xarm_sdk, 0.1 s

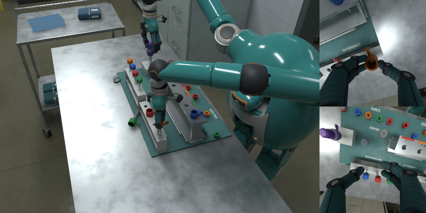R 283 -468 251, 0 0 -100, -2 100 0, 38, tips 0 -28 146, 12 27 147, -12 27 146. L 468 -133 150, 0 0 -100, 64 77 0, 21, tips 0 19 144, 12 -19 146, -12 -20 146. Base. Camera 942 547 945, -43 -62 -65, -82 57 0
right.set_servo_cartesian([283.5, -468.2, 250.8, 179.9, 0.3, -179.1])
right.set_gripper_position(258)
right.move_thumb(0.0, -28.5, 145.9)
right.move_index(11.5, 26.9, 147.1)
right.move_middle(-11.5, 27.1, 146.1)
left.set_servo_cartesian([468.2, -133.3, 150.2, 180.0, 0.0, 139.9])
left.set_gripper_position(145)
left.move_thumb(0.0, 18.8, 144.2)
left.move_index(11.5, -19.5, 145.8)
left.move_middle(-11.5, -20.1, 146.0)
base.move(0.0, 0.0, 0.0)

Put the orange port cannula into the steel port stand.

right.set_servo_cartesian([279.6, -484.9, 241.8, 180.0, 0.4, -179.1])
right.set_gripper_position(259)
right.move_thumb(0.0, -28.0, 146.1)
right.move_index(11.5, 27.2, 147.3)
right.move_middle(-11.5, 27.6, 146.3)
left.set_servo_cartesian([454.1, -139.8, 189.2, 180.0, -0.1, 139.9])
left.set_gripper_position(44)
left.move_thumb(0.0, -6.6, 131.5)
left.move_index(11.5, 2.4, 136.9)
left.move_middle(-11.5, 2.7, 137.1)
